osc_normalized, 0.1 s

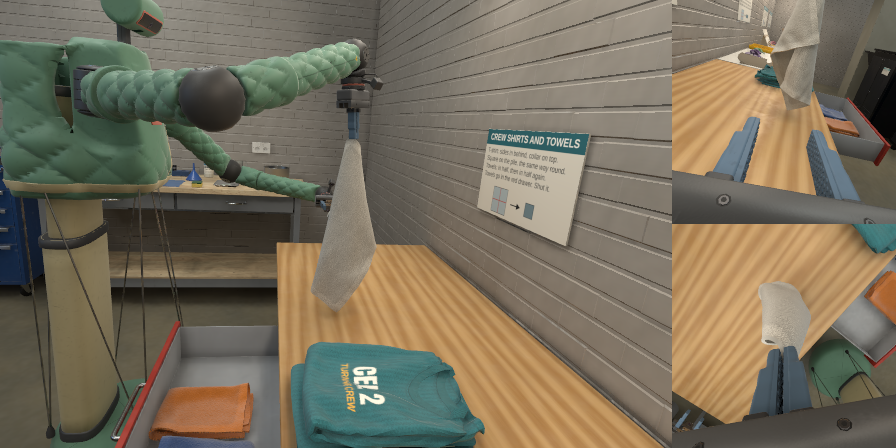R 764 -306 1355, 9 0 -100, -63 -78 -5, 2. L 790 225 1029, 3 -100 -7, -100 -3 0, 45. Base. Camera 542 -1461 1387, 16 96 -24, 99 -14 7

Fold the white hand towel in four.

[0.014, 0.034, 0.048, 0.001, -0.003, -0.005, 1.00, 0.000, 0.000, 0.000, 0.000, 0.000, 0.000, 0.17, 0.000, 0.000, 0.000]
